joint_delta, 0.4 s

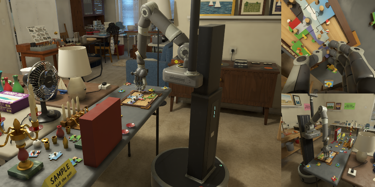R joints -13 42 -22 120 30 28 -26, 507 -48 66, 0 0 -100, 94 -33 0, 7, tips 0 -17 176, 30 13 177, 0 14 178, -30 11 177. Torso joints 780. Base. Camera -743 1473 722, 60 -72 -34, -77 -63 -2

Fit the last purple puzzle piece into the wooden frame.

R521517520495522477494493t500503499i500500500m500496498r500500500
